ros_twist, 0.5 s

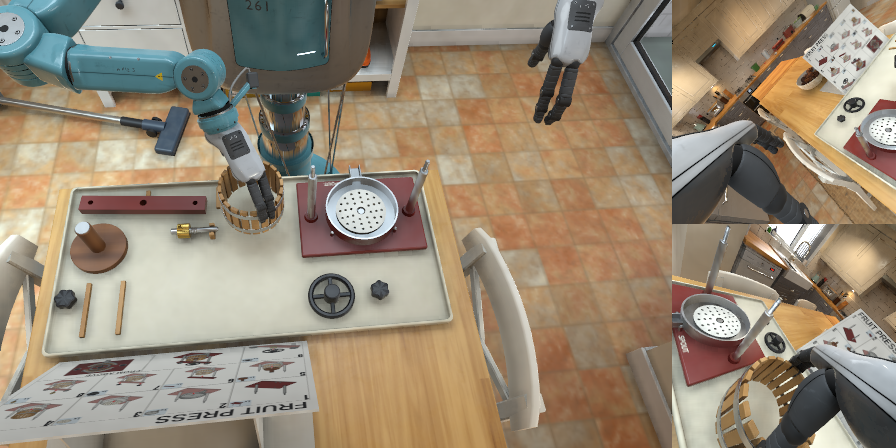R 448 -71 115, 0 0 -100, 90 43 0, 96, tips 15 -19 119, 22 112 120, 4 109 125. L 424 390 329, 0 0 -100, -98 17 0, 96, tips 15 12 123, 21 -106 124, 4 -106 125. Base. Camera 932 -12 860, -47 10 -88, 10 99 6

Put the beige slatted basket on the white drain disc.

right_twist: {linear: {x: 0.000, y: 0.000, z: 0.221}, angular: {x: 0.00, y: 0.00, z: 0.00}}
right_gripper: {position: 0.096}
right_thumb: {thumb_x: 0.000, thumb_y: 0.000, thumb_z: 0.000}
right_index: {index_x: 0.000, index_y: 0.000, index_z: 0.000}
right_middle: {middle_x: 0.000, middle_y: 0.000, middle_z: 0.000}
left_twist: {linear: {x: 0.000, y: 0.000, z: 0.000}, angular: {x: 0.00, y: 0.00, z: 0.00}}
left_gripper: {position: 0.096}
left_thumb: {thumb_x: 0.000, thumb_y: 0.000, thumb_z: 0.000}
left_index: {index_x: 0.000, index_y: 0.000, index_z: 0.000}
left_middle: {middle_x: 0.000, middle_y: 0.000, middle_z: 0.000}
cmd_vel: {linear: {x: 0.000, y: 0.000}, angular: {z: 0.000}}
